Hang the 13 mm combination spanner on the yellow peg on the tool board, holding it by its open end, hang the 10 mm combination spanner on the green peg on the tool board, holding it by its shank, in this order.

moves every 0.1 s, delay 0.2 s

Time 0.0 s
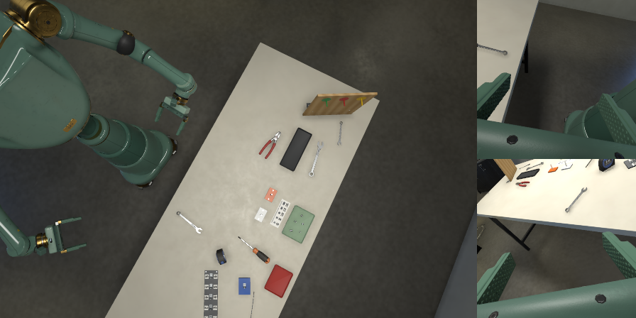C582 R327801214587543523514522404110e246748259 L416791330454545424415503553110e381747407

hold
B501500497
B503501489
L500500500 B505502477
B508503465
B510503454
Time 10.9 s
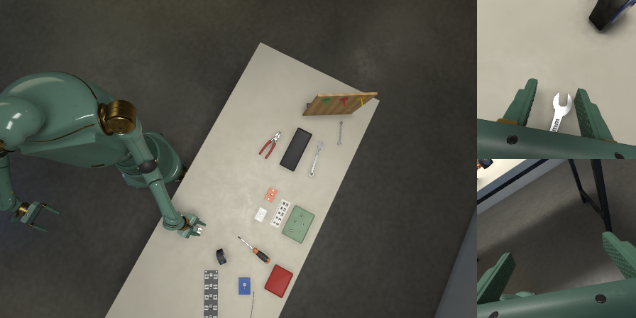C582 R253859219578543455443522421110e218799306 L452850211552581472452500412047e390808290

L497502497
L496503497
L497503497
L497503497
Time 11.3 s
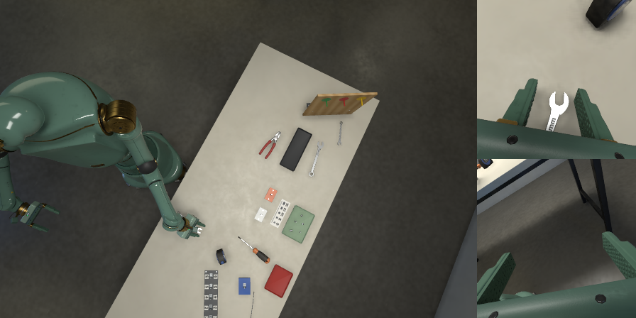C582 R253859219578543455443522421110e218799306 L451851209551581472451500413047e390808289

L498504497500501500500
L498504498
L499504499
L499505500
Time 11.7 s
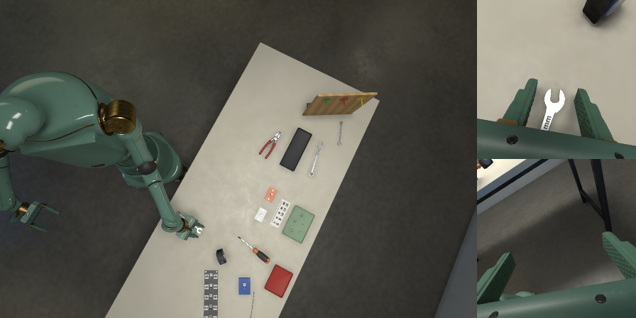C582 R253859219578543455443522421110e218799306 L450853208551581471451500413047e390808288

L500505501
L500505501
L500505500
L500505500
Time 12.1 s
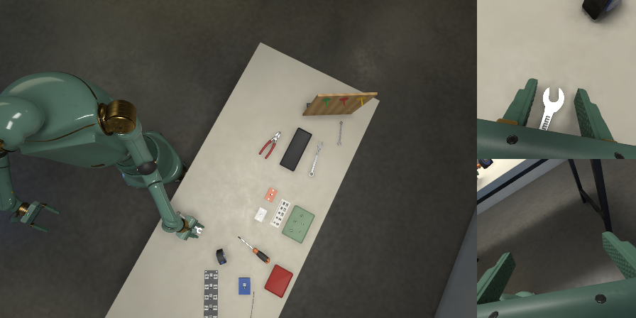C582 R253859219578543455443522421110e218799306 L450855208551581471451500413047e390808288

L500505500
L500505501
L500504501
L500504500
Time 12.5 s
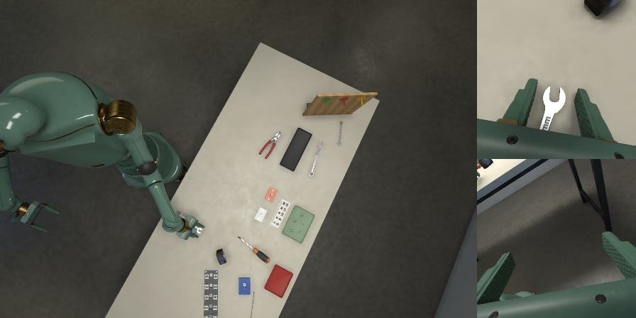C582 R253859219578543455443522421110e218799306 L450857208551581471451500413047e390808288

L500505500
L500500500
hold
hold
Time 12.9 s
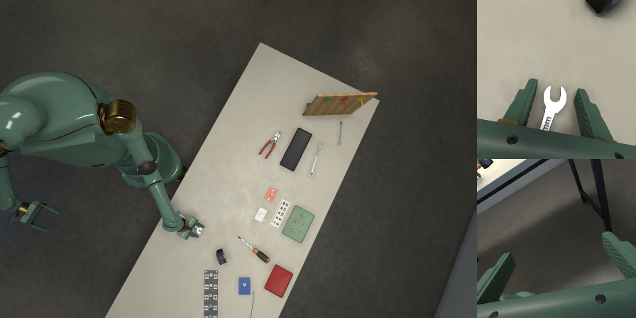C582 R253859219578543455443522421110e218799306 L450858208551581471451500413047e390808288

hold
hold
hold
hold
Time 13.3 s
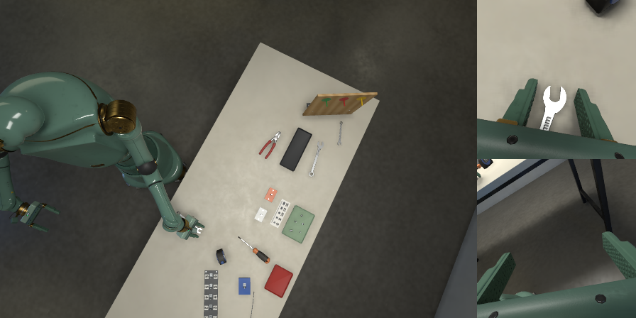C582 R253859219578543455443522421110e218799306 L450858208551581471451500413047e390808288

L500499500
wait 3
L501500500500500500460
L501500500500500500460
L500499500500500500461
hold
hold
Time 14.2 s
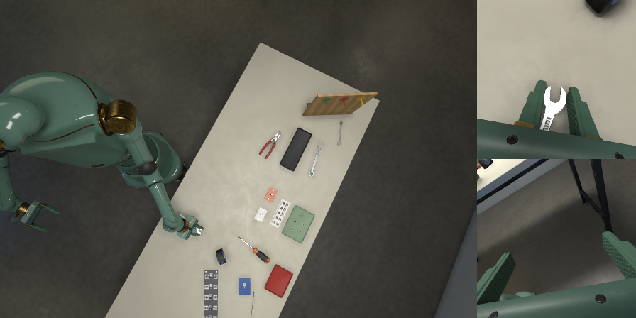C582 R253859219578543455443522421110e218799306 L450858208551581471451500413027e390807288

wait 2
L500498501500500498500
L500495501500500495500
L500491500501500491500
L500489500503499489500
L499487501504499486500
